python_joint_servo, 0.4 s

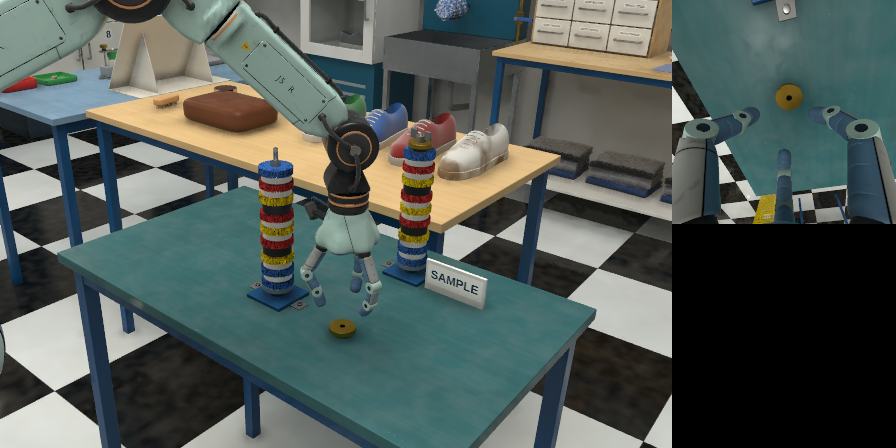R joints 37 49 79 6 46 0, 460 -363 82, 1 0 -100, 75 -66 1, 64, tips 0 -40 147, 34 20 147, -35 21 147. Torso joints 279. Base. Camera -248 -930 612, 70 58 -41, 65 -76 2
arm.servo_j([0.643, 0.857, 1.376, 0.112, 0.796, 0.000])
arm.gripper.move(0.064)
arm.move_thumb(0.000, -0.040, 0.147)
arm.move_index(0.034, 0.020, 0.147)
arm.move_middle(-0.035, 0.021, 0.147)
torso.move(0.279)
base.move(0.000, 0.000, 0.000)

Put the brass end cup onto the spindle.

arm.servo_j([0.637, 0.858, 1.384, 0.116, 0.786, -0.297])
arm.gripper.move(0.063)
arm.move_thumb(0.000, -0.039, 0.147)
arm.move_middle(-0.034, 0.020, 0.147)
